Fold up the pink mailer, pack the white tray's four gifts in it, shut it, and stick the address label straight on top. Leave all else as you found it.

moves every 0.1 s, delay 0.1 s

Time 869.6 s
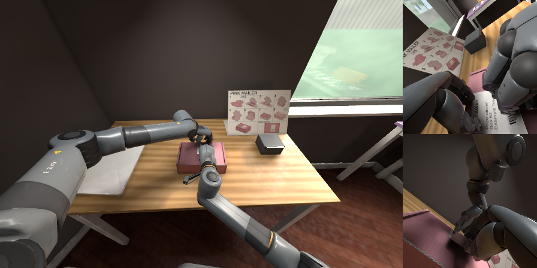C541 R501633361500576565500435576000t516541623i524553624m506553623r487548620e567627253 L501636383499600507412502453035t516480624i526428625m506427625r485427621e415571311 E506541

hold
Li500498500
Rt502509497i500494498m500495497r500499500
Rt501503499i500498499m500498499 Lt501499499i500497500
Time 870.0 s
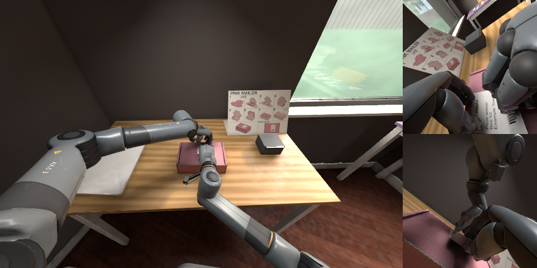C541 R501633361500576565500435576000t516541623i524553624m506553623r487548620e567627253 L501636383499600507412502453034t517479624i526428625m506427625r485427621e415571311 E506541

Rt500499500i500501500m500501500r500501500
Rt500499500r500502500
Rt500498500i500502500m500502500r500503500
Rt500498500i500503500m500503500r500503500 Lt499501501
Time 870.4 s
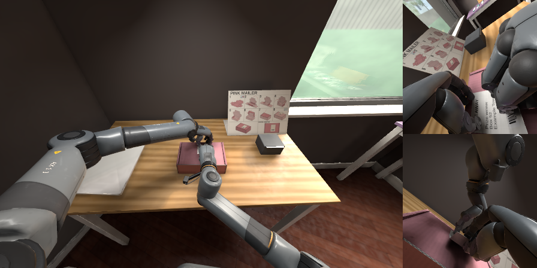C541 R501633361500576565500435576000t517539623i524554624m506554624r487549620e567627253 L501637383499600507412502453034t518478623i526428624m506427625r485427621e415571311 E506541

Rt500494500i501506500m500506500r499508500
Rt500486500i501511500m500511500r499513501
Rt500485500i501510500m500510501r499511500
Rt500487500r499510500 Lt499502500
